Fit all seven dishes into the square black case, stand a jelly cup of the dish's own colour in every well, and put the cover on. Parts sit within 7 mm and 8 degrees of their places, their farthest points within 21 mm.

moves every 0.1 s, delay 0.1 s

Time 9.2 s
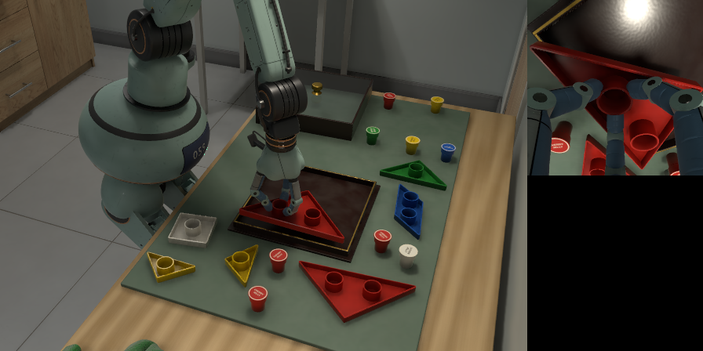C536 R512698494500600501599500516027t500478646i518511646m481511646e483566538

hold
hold
R500502500498500499500
R500505501497500498500
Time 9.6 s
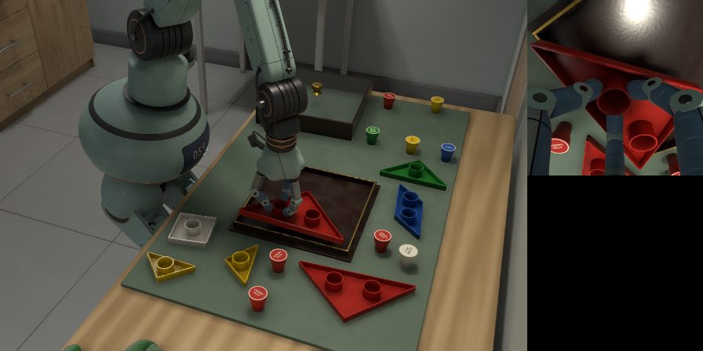C536 R512698494500600501599500515027t500478646i517511646m481511646e483566539

R500506501
R500507500
R500508500
R500508500i478486486
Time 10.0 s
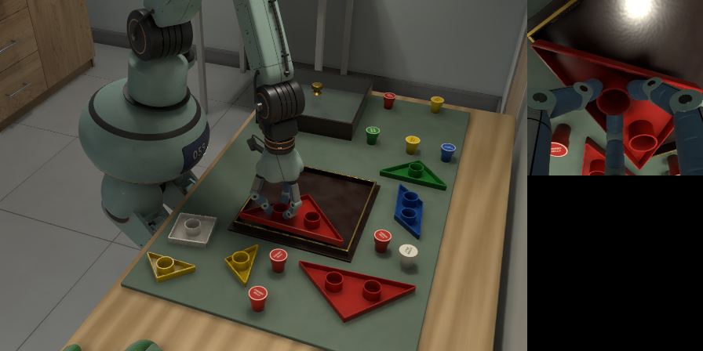C536 R512701494502600498599499515027t500478646i517511646m481511646e484567538

R499508499
R499507498
R500506499
R500504500
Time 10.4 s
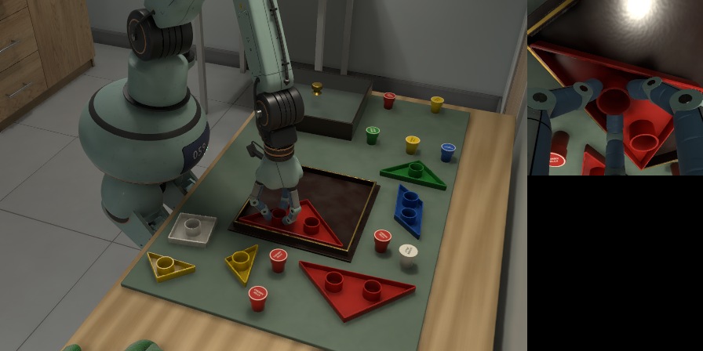C536 R512704494502600498599499516027t500478646i518510646m481511646e486569536

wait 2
Rt500515493i482490490m519487489
Rt500505498i494496497m507495497
R500499500t500499500i501500500m499500500
R500498500t500497500i503502500m497502500
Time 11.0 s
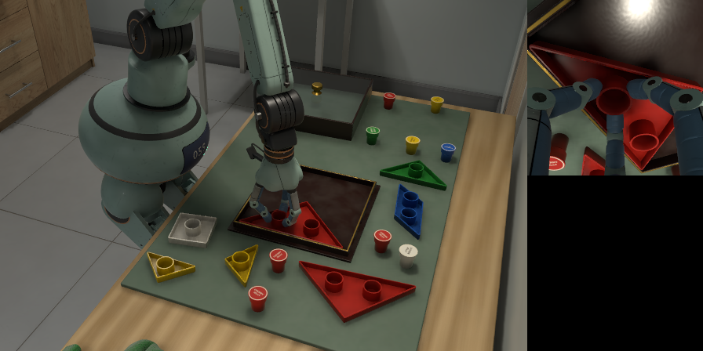C536 R512705494502600498599499516029t500477646i519511646m480512647e486569536

R500494500t500496500i504502500m496502500
R501489499t500492500i508504500m493504500
R503482494500502500500t500494500i506504500m495503500
R508478486500504500500
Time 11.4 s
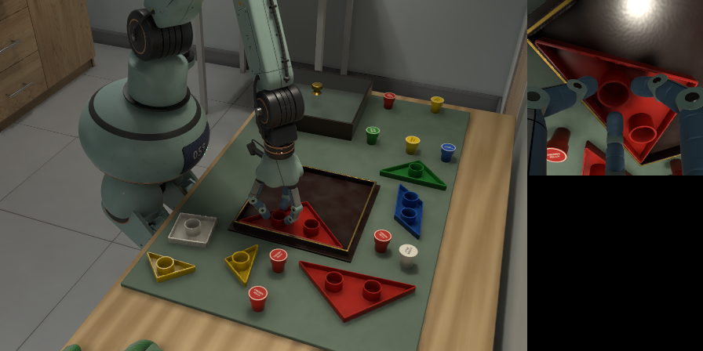C536 R513699492502600498599499513045t500469646i526515646m474515647e484567537

R516482472501508500500
R523488460501512500500
R527495453501514500500
R529499450501515500500
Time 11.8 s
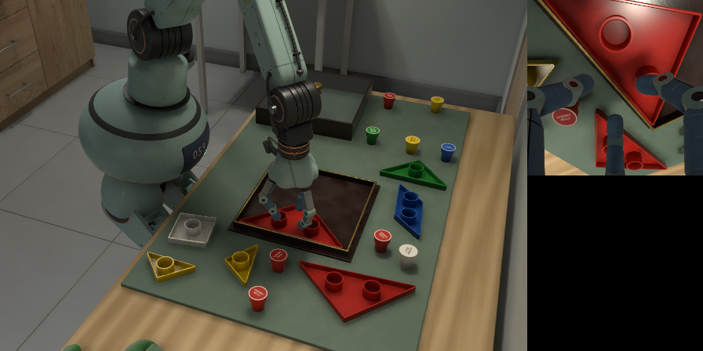C536 R523694475501600500600499496046t500469646i526516646m473516647e486572531

R528502450500514501500
R528505451500514500500
R526510455500513500500
R521514463500511500500
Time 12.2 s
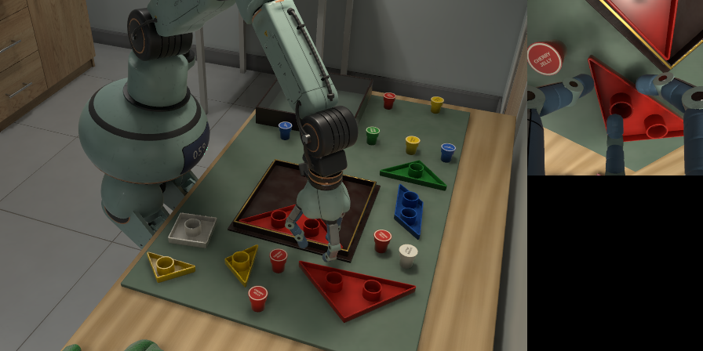C536 R535697455500600501597501476046t500469646i526516646m473516647e493589519

R513516476499507499500
R507514488499503499500
R502508496
hold
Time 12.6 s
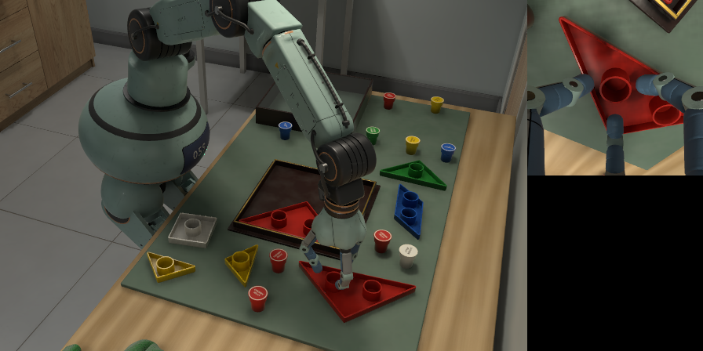C536 R538702450500600501596500471046t500469646i526516646m473516647e495599514

hold
hold
R500505501t500504500i497498500m504498500
R500510501
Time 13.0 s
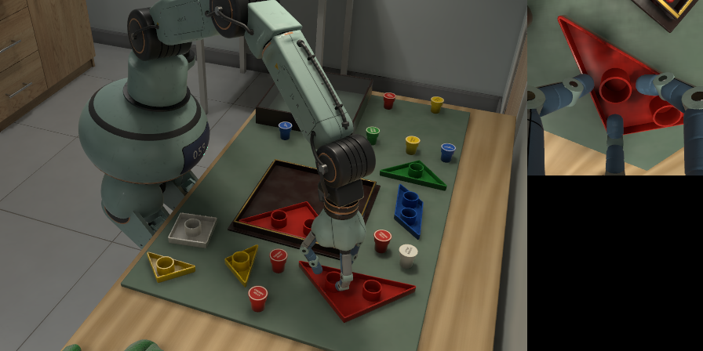C536 R538703450500600501596500471045t500469646i526516646m474515647e495599514

R500511500t500504500m504498500
R500509500t500504500i497498500m504497500
R500505500500501500500t500504500m504497500
Rt500504500i497498500m504497500
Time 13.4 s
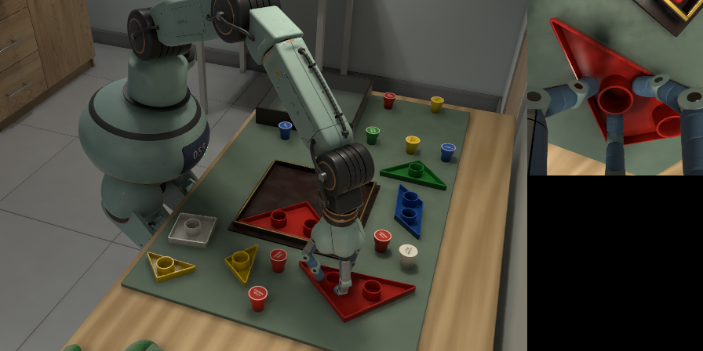C536 R538707450500600501596500471034t500476646i522513646m479512647e495601513

R500499500500500500500t500504500i497498500m505498500
Rt500499500i497498501m501500500
Rt500499500i500499501
Rt500508497i492495496m510494495
R500499500t500515494i484490491m519489490
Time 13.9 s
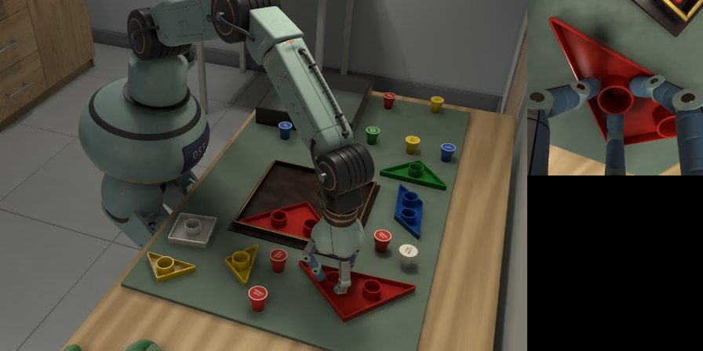C536 R538707450500600501596500471031t500476646i520512647m480511647e495601513

R500494500t500513495i485492492m517490492
R500487501500499500500t500514494i484491491m518489490
R497476506500496500500
R493468513500491500500
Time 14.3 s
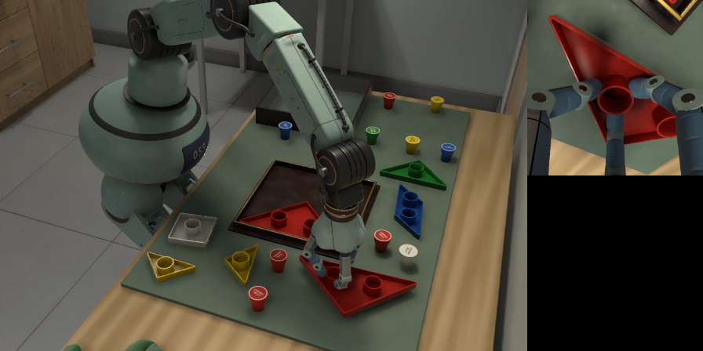C536 R537699452500600501597500475028t500478646i519512646m482510646e494597515

R488470523500483500500t500516493i482489490m520489489
R483477533500477500500t500518492i480487488m522488487
R481485537500474500500t500520491i478486487m525486485
R480490538500472501500
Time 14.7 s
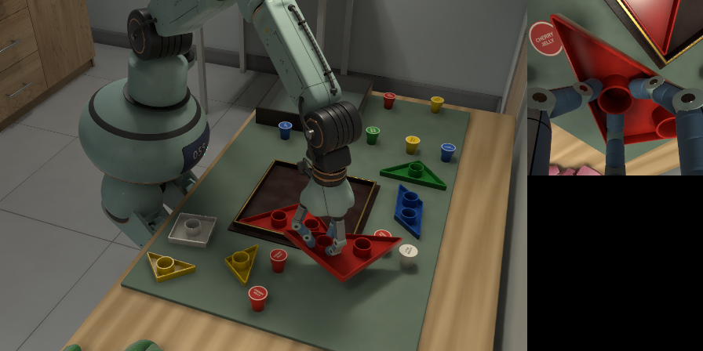C536 R529690466501600500600499510027t500478646i519512646m482511646e490580525

R481495537501473501500
R481497538501473500500i477486486m524486485
R480499538501472500500
R480499538501473501500
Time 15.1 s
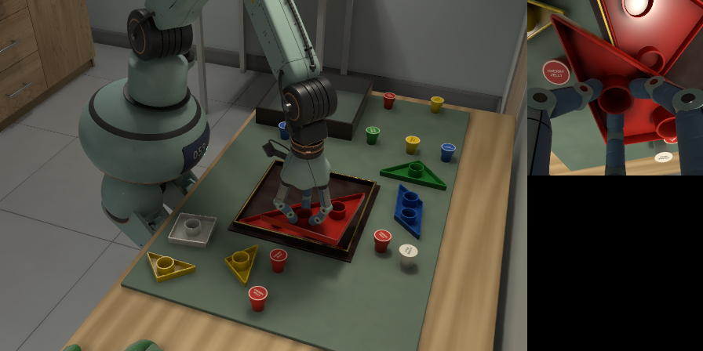C536 R521689481501600500589499545027t500479646i519512646m482511646e485569535

R481500537500473501500
R481501537500473500500
R480504538501472500500
R481506537501473500500
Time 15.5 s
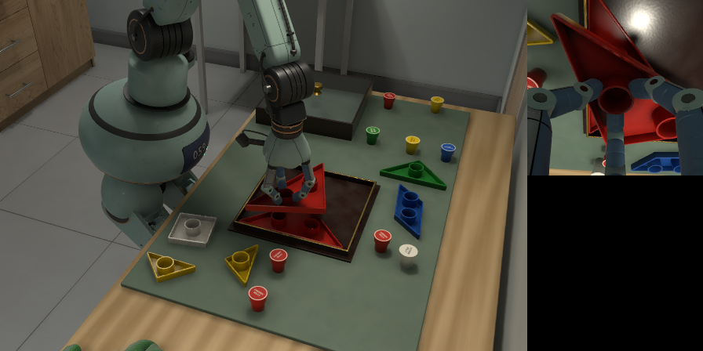C536 R513690497500600500564500577027t500479646i519512646m482511646e480561544

R483511534501475501500
R486514528500480501500
R491515518500487500500
R495513509501493500500i478485487m524487485
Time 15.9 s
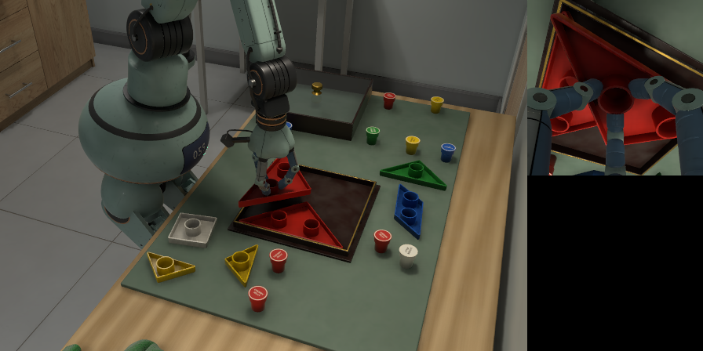C536 R506696509500600500537500593027t500479646i519512646m482511646e480559547

R498508503
hold
hold
hold
R501502499501499499500
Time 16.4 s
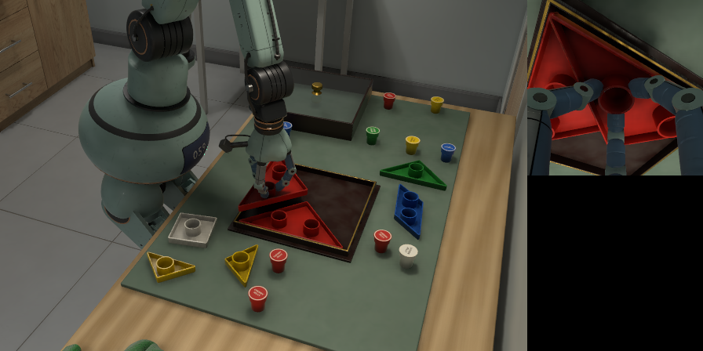C536 R506698510500600501536499593027t500479646i520511646m483511646e480560546

R501505498
R501507498
R500507500
R500507500
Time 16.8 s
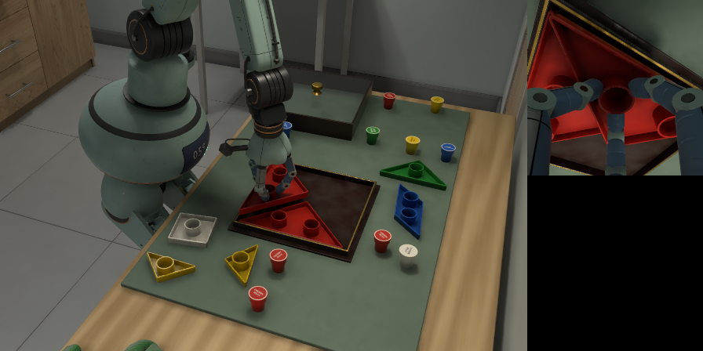C536 R506700509500600502535498594027t500479646i520511646m483511646e482562544

R500507500
R499508498
R497508497
R498506498
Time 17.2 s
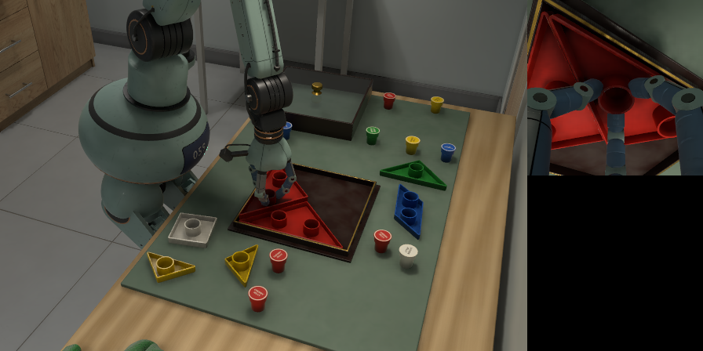C536 R506704509500600502535498594027t500479646i520511646m483511646e483564542

R499504500
hold
R500500500
hold
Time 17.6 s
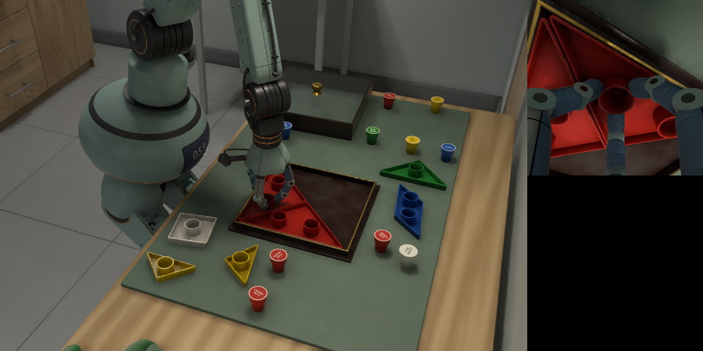C536 R505705508500600502535498594027t500478646i520512646m483511646e484565541

hold
Rt500510496i488492495m513493494
Rt500501500i499500500m501500500
R500499500t500498500i502501500m498501500
R500498500t500496500i503502500m497502500
R500494500t500493500i506503500m492504500
R501487500t500492500i506503500m492504500
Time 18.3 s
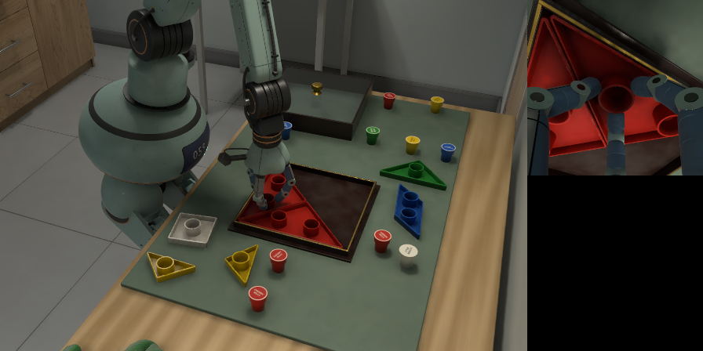C536 R505703508501600502535498594039t500472646i524514647m477514647e483564542

R505479502500501500500t500495500i504502500m494502500
R513473505500504500500
R530478511500509500500
R545486517500513501500
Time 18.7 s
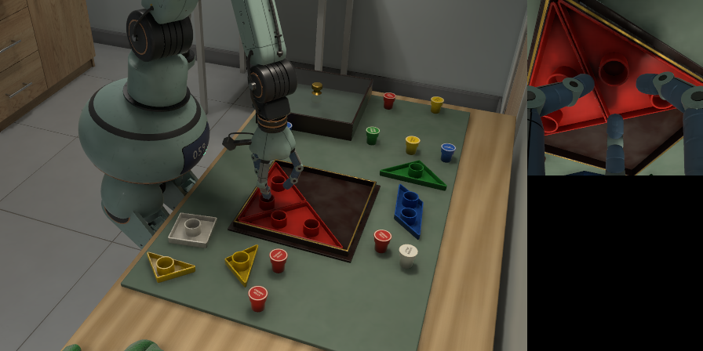C536 R512694511501600501542499591046t500469646i527516646m473515646e481560549

R555493520500516501500
R558498521500517500500
R558501521501517499500
R558503521501517499500
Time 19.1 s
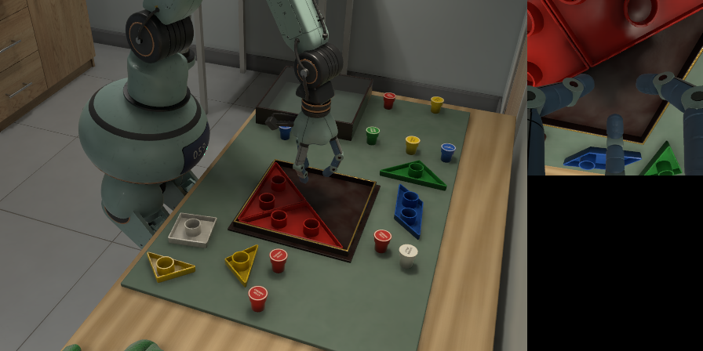C536 R539692521500600501564499576046t500469646i527516646m473515646e490563552

R557503521500517499500
R558502522500518499500
R558502522500518500500
R557503520500517500500
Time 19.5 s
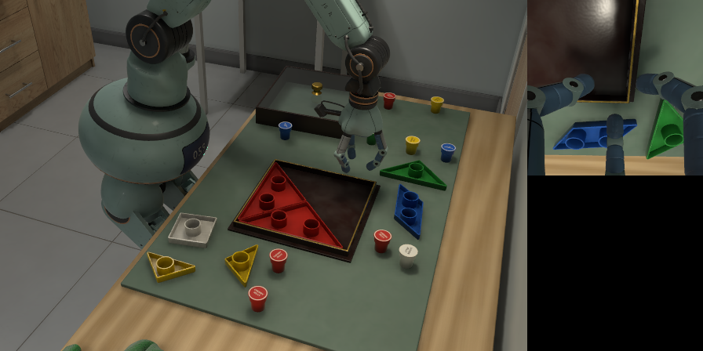C536 R564693530499600500582501557046t500469646i527516646m473515646e503572555

R557504520500517499500
R556506520500517499500
R552510519500516499500
R545515516500513499500
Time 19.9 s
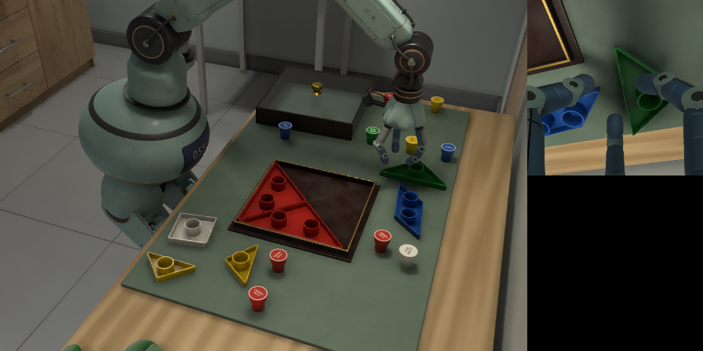C536 R588697539499600500593501536046t500469646i527516646m473515646e516585558

R528517510500508499500
R513515505500504499500
R504509501
hold
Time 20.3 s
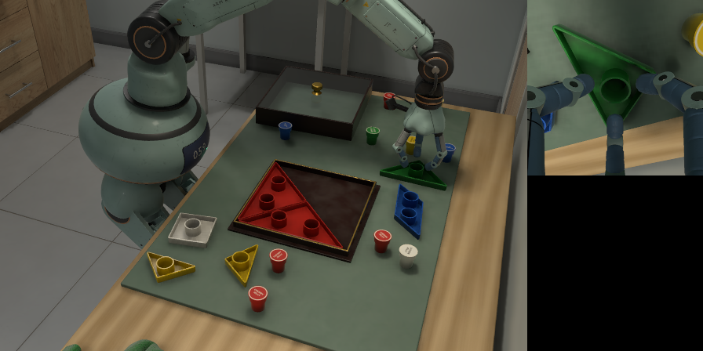C536 R593702541499600500595501530046t500469646i527516646m473515646e522594559

hold
hold
R500505499t500505500i496498500m504498500
R500510499
R500511500i496498500m504498500
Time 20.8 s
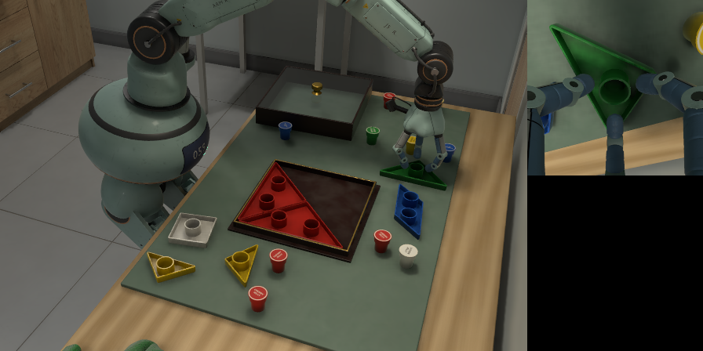C536 R593704541499600500595500530042t500471646i526515647m475515646e522595558

R500508500t500505500i496498500m504498500
R500505500i496498500m504498500
Rt500504500i496497500m504498500
Rt500505500i496497500m504497500
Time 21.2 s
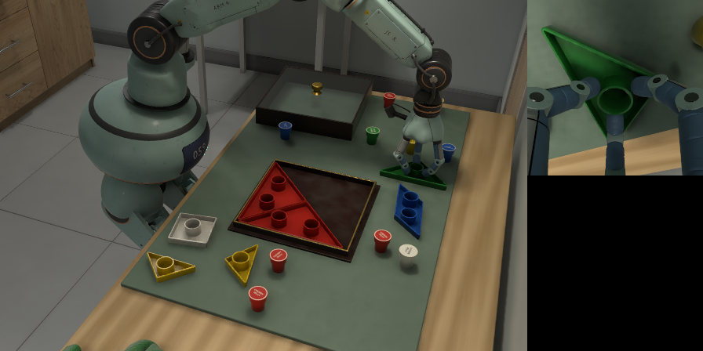C536 R593707541499600500595500530032t500477646i521513647m479512647e523596558

Rt500502499i497498499m503498499
Rt500508497i489494495m511494495
Rt500514493i482490490m518489490
R499499500500501500500t500516493i480488489m520488489
R498493499
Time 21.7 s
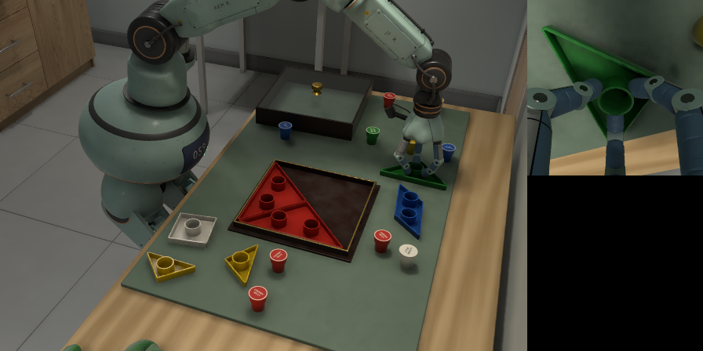C536 R593707541499600500595500530028t500478646i519512646m481511646e523596558

R495487497500503499500t500515493m519489490
R484481492500510499500
R471478486500516500500
R461480482501521501500
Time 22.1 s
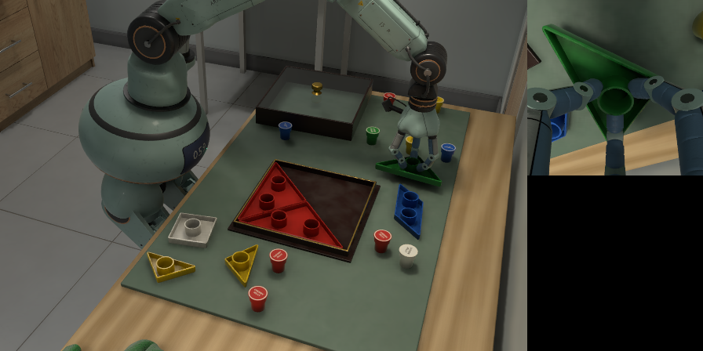C536 R584698537500600500599500513028t500478646i519511646m481511646e517587557

R456484479501524501500
R454488478500526500500
R454492478500526500500
R456497479500524501500
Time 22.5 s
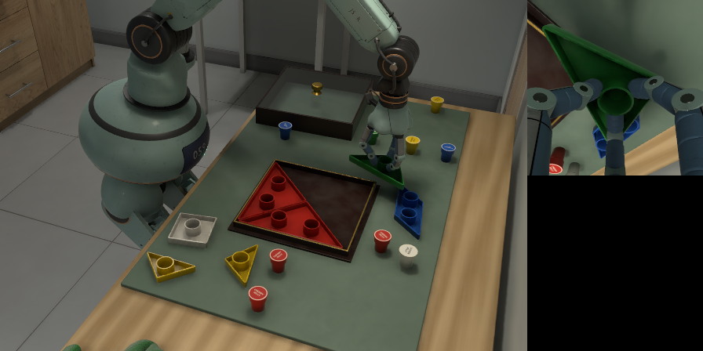C536 R567694528501600501598499478028t500478646i519511646m481511646e505575554

R461503481500521501500
R474509487500515501500
R487512494500508501500
R496508498
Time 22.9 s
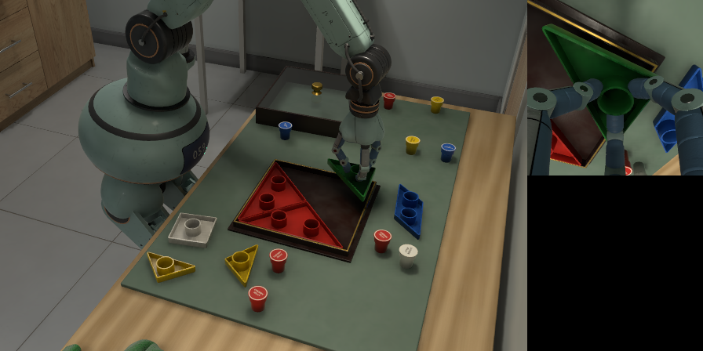C536 R554697522500600501590500456027t500478646i519511646m481511646e501572551

hold
hold
R500500500
R500501500
R500503500500499500500
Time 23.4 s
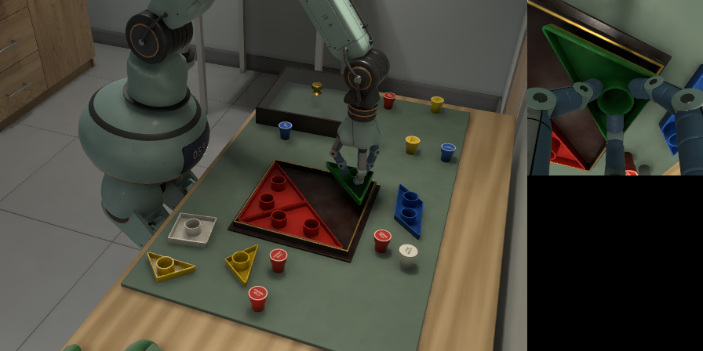C536 R554698522500600501590501456027t500478646i519511646m481511646e501572551

R500506499499498500500
R500507499
R500507500
R500508500
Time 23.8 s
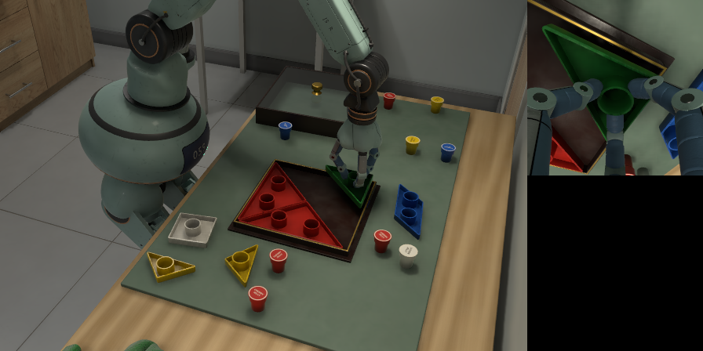C536 R554701522500600500591500458027t500478646i519511646m481511646e503574550

R500508500
R501508501
R502508501
R502506501
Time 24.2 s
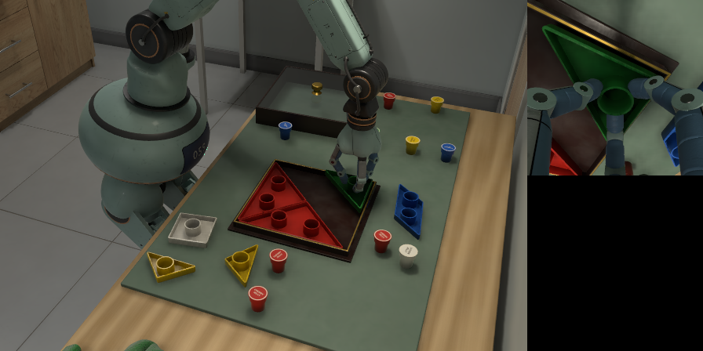C536 R555704522500600500591500458027t500478646i519511646m481511646e504576549

R501504500i482488490m518490490
hold
hold
Rt500511495i486490493m514492493
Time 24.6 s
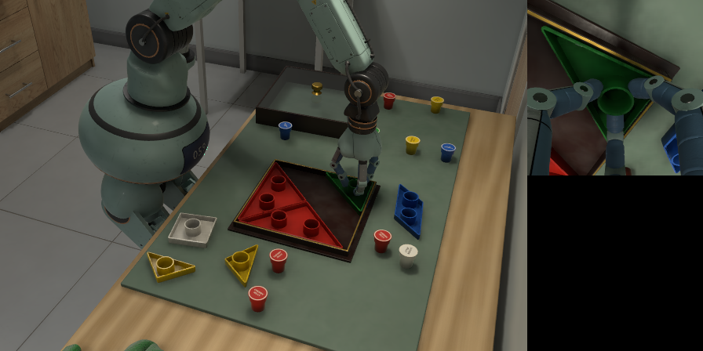C536 R555705522500600500591500458028t500479646i519511646m482511646e505577549

R500499500t500504499i495497498m505497498
Rt500499500i501501500m499500500
R500498500t500497500i502502500m497502500
R500495500t500495500i504502500m496502500
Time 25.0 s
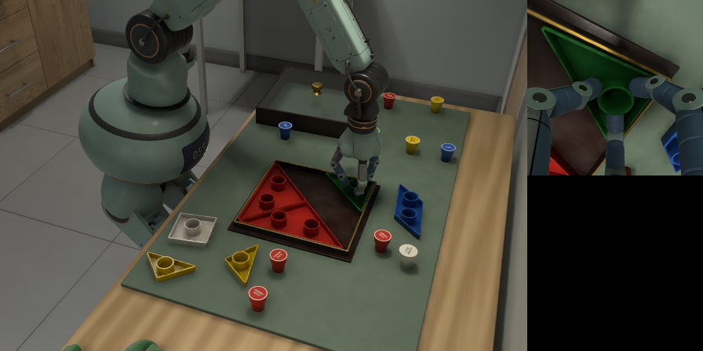C536 R555704522500600500591500458033t500476646i521513646m479512646e505576549

R500490499t500492500i506503500m493504500
R502483498t500494500
R506478494500501500500m496502500
R517483484500503500500
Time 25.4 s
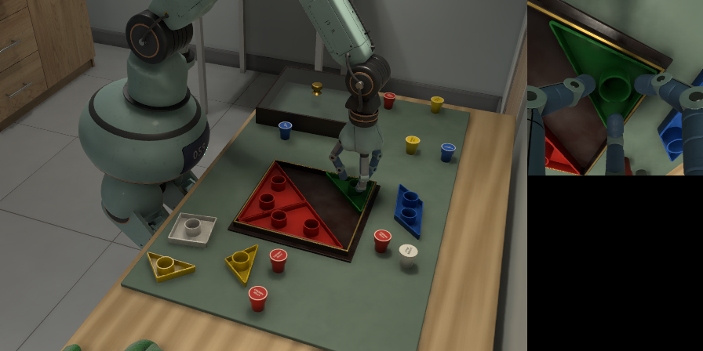C536 R556698521500600500590500457045t500469646i526515647m474515646e502573550

R528492474501506500500
R537500467501507500500
R541504463500508500500
R538508465500508500500
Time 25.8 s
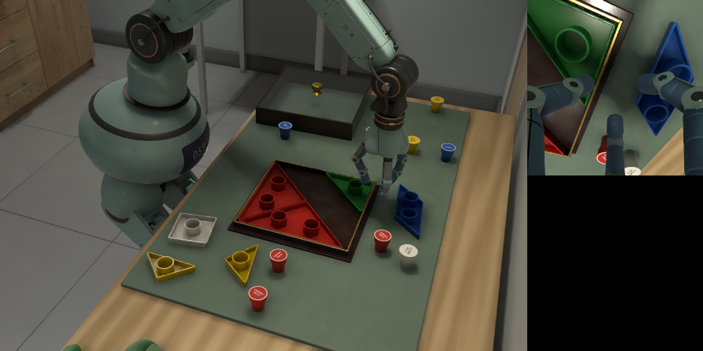C536 R573697506499600501585501447046t500469646i527516647m473515646e509585543

R532512471500506499500
R521513482499504499500
R511511491
R504507497
